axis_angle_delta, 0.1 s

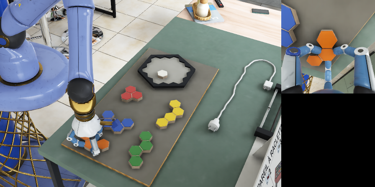R 401 -192 11, 0 0 -100, -30 -96 0, 33, tips 0 -27 132, 20 11 132, -20 12 132. Base. Camera 728 -795 864, -19 71 -68, 97 26 0

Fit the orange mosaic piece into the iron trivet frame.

position: 0.0 0.0 0.1; gripper: 1.8; thumb: 0.0 2.0 -1.2; index: -2.4 -1.4 -2.0; middle: 2.4 -1.4 -2.0
base: 0.0 0.0 0.0
